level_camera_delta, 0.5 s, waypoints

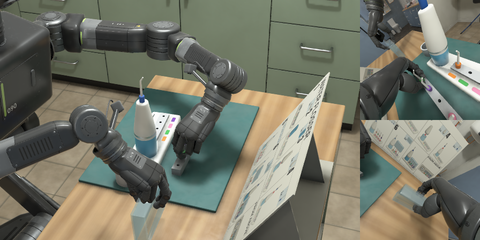R -99 846 861, 0 100 0, 96 0 -28, 28, tips 15 23 124, 24 67 126, 7 67 126, -10 43 56, -22 42 51. L -25 907 1091, -20 98 5, 62 9 78, 5, tips 15 -36 125, 24 -55 125, 6 -56 126, -10 -40 65, -21 -39 59. Base. Camera 954, -2 60 80, 100 4 0

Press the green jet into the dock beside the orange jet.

R500500500500500500485t501515497i498493498m499492497r500499500l500500500 L500469500500500500495t503477490i498511495m499511494r500500495l501499495 B500500500
